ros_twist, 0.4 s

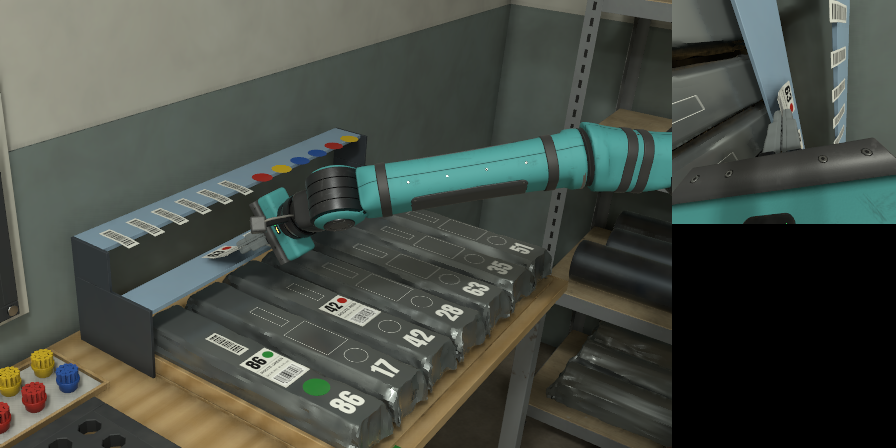R 983 194 158, 75 -24 -62, 59 -18 79, 0. Camera 508 1312 782, 25 -87 -43, -95 -30 5

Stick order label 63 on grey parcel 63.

twist: {linear: {x: -0.142, y: -0.055, z: 0.066}, angular: {x: 0.02, y: 0.05, z: 0.00}}
gripper: {position: 0.000}
